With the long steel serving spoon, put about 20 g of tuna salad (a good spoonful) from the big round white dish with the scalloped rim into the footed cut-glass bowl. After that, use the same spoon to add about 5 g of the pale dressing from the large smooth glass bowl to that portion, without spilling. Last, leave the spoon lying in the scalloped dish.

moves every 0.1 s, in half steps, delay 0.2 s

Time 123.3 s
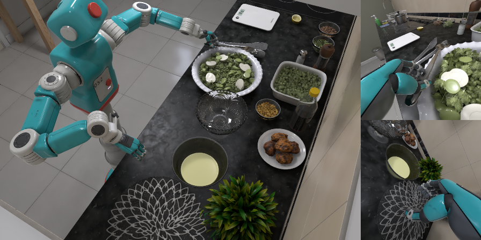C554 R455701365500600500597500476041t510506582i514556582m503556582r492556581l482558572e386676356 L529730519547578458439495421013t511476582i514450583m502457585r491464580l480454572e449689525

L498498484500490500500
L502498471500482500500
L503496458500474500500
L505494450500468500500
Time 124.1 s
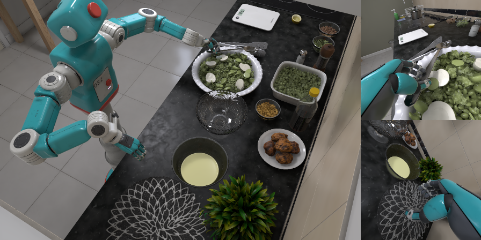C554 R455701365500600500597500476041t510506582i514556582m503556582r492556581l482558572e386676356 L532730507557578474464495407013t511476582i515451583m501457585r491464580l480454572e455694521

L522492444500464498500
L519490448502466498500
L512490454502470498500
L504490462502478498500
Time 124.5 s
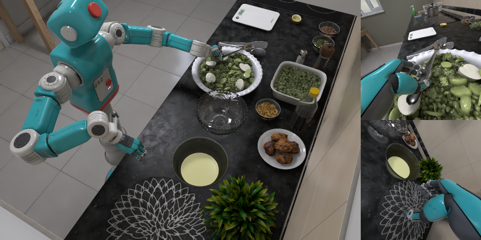C554 R455701365500600500597500476041t510506582i514556582m503556582r492556581l482558572e386676356 L537729496563577490489496401011t510475582i514453583m501456585r491464580l480454572e463704506

L495492470502486498500t499498500
L489492478502492498500t499497499
L485492481501494496500
L483494481m500501500
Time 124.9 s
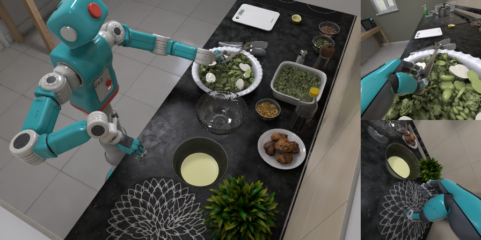C554 R455701365500600500597500476041t510506582i514556582m503556582r492556581l482558572e386675356 L538727489565576500504497400005t510472581i514455582m502458585r491464580l480454572e469706495

L481494482502498498500t499501500
L477494481t498503501
L475494479502500500500e499502496
L474496477502500500500e501502496
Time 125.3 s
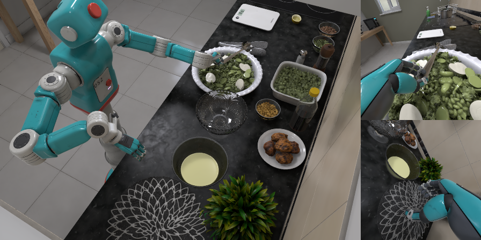C554 R455701365500600500597500476041t510506582i514556582m503556582r492556581l482558572e386675356 L535726485566575503506498400004t510470580i514455582m502458585r491464580l480454572e468707493

L474496477
L472498478
L475498481
hold
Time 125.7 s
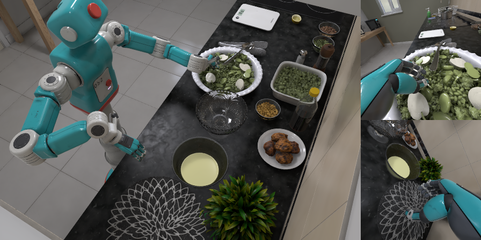C554 R455701365500600500597500476041t510506582i514556582m503556582r492556581l482558572e386676356 L530725480567575504506499400006t508472581i514455582m502459585r491464580l480454572e468708493

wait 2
Lt501500500i500499500
Lt512497500i500492501m500494502r500498501
Lt527487493i502474497m499479503r499490503l498496500
Lt531477483i503460488m500458495r497466501l496487499
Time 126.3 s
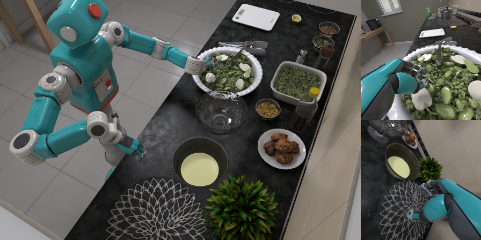C554 R455701365500600500597500476041t510506582i514556582m503556582r492556581l482558572e386676356 L528725478566575503506499400006t508472581i514454582m502459585r491464580l480454572e467709493

Lt521470475i503465484m501453485r497449489l494476494
Lt502470473i502477485m502466483r499458485l495473488
Lt495481483r500477486l497481488
Lt496493494i500499498m501493493r500491492
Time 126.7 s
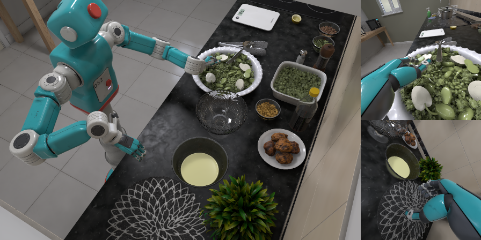C554 R455701365500600500597500476041t510506582i514556582m503556582r492556581l482558572e386676356 L528725478566575503506499400024t543451566i517416573m501418582r488430582l476440571e467709493

Lt499499500i499509506m501500500r500497497
Lt501502501i498523509m500515508r501508505l500500499
Lt503503502i498532504m500532508r502525509l502512505
Lt502502501i499527498m500535502r502533505l505525503
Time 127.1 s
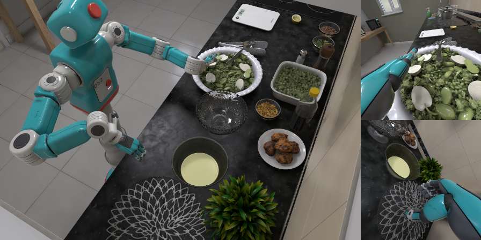C554 R455701365500600500597500476041t510506582i514556582m503556582r492556581l482558572e386676356 L528725478566575503506499400018t540433550i517410568m503402570r488407567l473423561e467709493

Lt502502501i499516495m500525495r502529496l505528498
Li500507497r501516495
Lt501501501l501506497
Lr500502499l500502498
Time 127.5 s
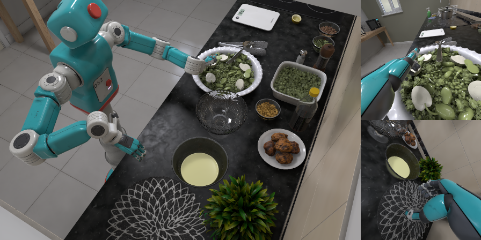C554 R455701365500600500597500476041t510506582i514556582m503556582r492556581l482558572e386676356 L528725478566575503506499400000t542436552i515444571m503440576r491441574l478447564e467709493

Li500509495m500510495r501510494l501508494
hold
Li499508495m500509494r500508494l501507495
Li499506494m500508494r500507494l501506495
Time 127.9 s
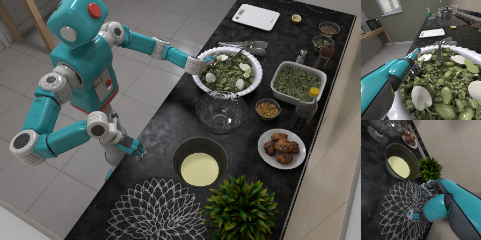C554 R455701365500600500597500476041t510506582i514556582m503556582r492556581l482558572e386676356 L528725478566575503506499400000t543437553i515450568m503447572r491450569l479456559e467709493

Li500506494m500507493r500506493l501505494
Li500505493m500506493r500506493l500504494
Li500504493m500504493r500504493l500503494
Li500504493m500504492r500504493l500503494
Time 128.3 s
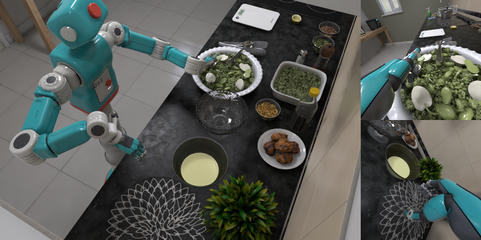C554 R455701365500600500597500476041t510506582i514556582m503556582r492556581l482558572e386676356 L528725478566575503506499400000t543437553i515460560m503459564r492461560l481465552e467709493

Li500504493m500504492r500504492l500503494
Li500504493m500505492r500504492l500502494
Li500503493m500504492r500503492l500502494
Li501500500m501500500r501500500l501500500
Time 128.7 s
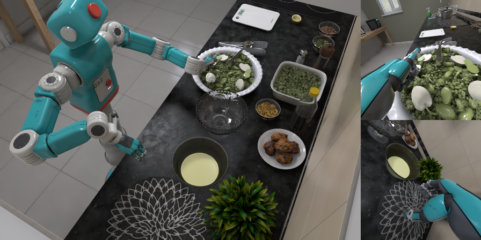C554 R455701365500600500597500476041t510506582i514556582m503556582r492556581l482558572e386676356 L528725478566575503506499400000t543437553i515465551m503464554r492467551l481469544e467709493

Li500500499m500500499r500500499l501500500
Li500500498m500500498r500500499l500500499
Lt499500500l499500499
Li500500497m500500496r500500497l499500499
